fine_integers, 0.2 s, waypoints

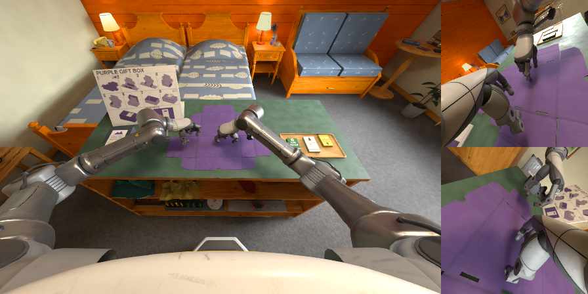R 644 -32 15, 15 -1 -99, 7 100 0, 42, tips 12 11 131, 16 92 131, 7 47 80, -10 44 71. L 623 135 70, 6 -19 -98, -65 74 -18, 24, tips 15 -23 122, 17 -79 123, 7 -47 80, -11 -43 71. Base. Head 0 52. Camera 141 -3 629, 61 0 -80, 0 -100 0
64446,-3226,1542,1104,29899,-129,4239,1233,1058,13076,1608,9161,13147,666,4673,8046,-1047,4373,7124,62315,13511,6969,10819,-29249,3086,2360,1519,-2294,12170,1694,-7882,12331,659,-4666,7995,-1081,-4340,7103,0,0,0,-19,9089

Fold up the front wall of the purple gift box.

64335,-3259,-273,1053,30024,-860,4917,1239,1042,13086,1841,10457,13310,667,4674,8056,-1054,4304,7078,59068,11608,6952,13317,-28074,3348,2321,1588,-2324,12187,1693,-7894,12335,729,-4667,7994,-1080,-4342,7097,-7,2,3,-27,9084
